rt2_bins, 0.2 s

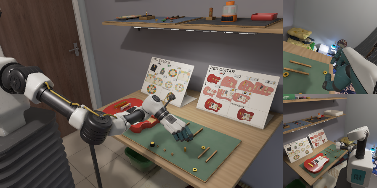R 299 -715 906, 7 -38 -92, -51 -81 30, 18, tips 17 24 106, 17 69 108, 6 44 74, -10 40 66, -21 39 60. Base. Camera -480 -915 1504, 81 42 -41, 43 -90 -8

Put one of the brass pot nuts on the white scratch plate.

0 113 110 116 167 132 127 212 128 130 128 128 128 128 128 128 128 128 128 128 128 128 128 128 128 128
